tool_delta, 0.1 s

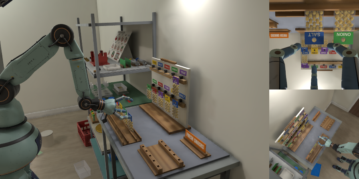R -59 481 1081, 87 37 33, -13 -47 87, 89, tips 0 -49 147, 43 25 147, -51 30 147. Base. Camera 636, -1 31 95, 100 4 0

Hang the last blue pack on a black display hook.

R518490515500500500501t500500500i500500500m500500500
